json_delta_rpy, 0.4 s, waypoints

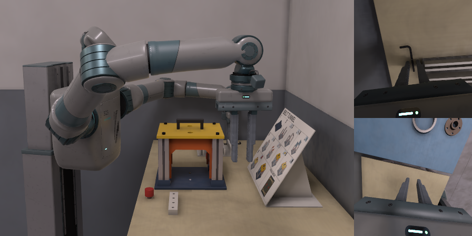R 646 -446 277, 0 0 -100, -96 -28 0, 26. L 497 710 13, 0 0 -100, 28 -96 -1, 23. Base. Camera 720 -1487 580, -22 96 -20, 97 22 0

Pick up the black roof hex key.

{"right": {"position": {"x": -0.1, "y": -0.3, "z": -0.1}, "rotation": {"roll": 0.1, "pitch": 0.0, "yaw": 0.0}}, "left": {"position": {"x": 0.2, "y": -0.1, "z": -1.0}, "rotation": {"roll": -0.2, "pitch": -0.5, "yaw": 0.5}, "grip": 0.00}}
